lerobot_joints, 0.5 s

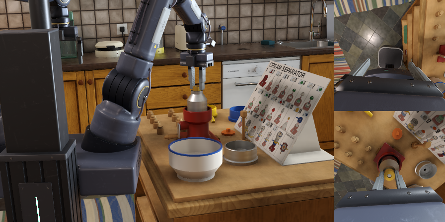R joints 23 6 -5 104 -20 62 16, 351 -425 1004, 0 0 -100, -59 -81 0, 30. L joints -36 18 1 95 -17 80 42, 374 50 1107, 0 0 -100, 0 -100 0, 110. Torso joints 511. Base. Camera -1197 -342 1328, 97 2 -26, 1 -100 -4
{"right_j1.pos": 22.7, "right_j2.pos": 5.7, "right_j3.pos": -5.3, "right_j4.pos": 103.7, "right_j5.pos": -19.6, "right_j6.pos": 62.5, "right_j7.pos": 16.3, "right_grip.pos": 27, "left_j1.pos": -35.7, "left_j2.pos": 17.7, "left_j3.pos": 1.3, "left_j4.pos": 95.1, "left_j5.pos": -16.5, "left_j6.pos": 80.0, "left_j7.pos": 41.8, "left_grip.pos": 100, "t1.pos": 510.8, "forward.pos": 0.0, "left.pos": 0.0, "turn_left.pos": 0.0}

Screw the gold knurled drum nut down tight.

{"right_j1.pos": 19.7, "right_j2.pos": 5.8, "right_j3.pos": -8.7, "right_j4.pos": 103.6, "right_j5.pos": -18.8, "right_j6.pos": 62.5, "right_j7.pos": 64.7, "right_grip.pos": 21, "left_j1.pos": -35.7, "left_j2.pos": 17.7, "left_j3.pos": 1.3, "left_j4.pos": 95.1, "left_j5.pos": -16.5, "left_j6.pos": 80.0, "left_j7.pos": 41.8, "left_grip.pos": 100, "t1.pos": 510.8, "forward.pos": -0.1, "left.pos": -0.2, "turn_left.pos": 0.0}
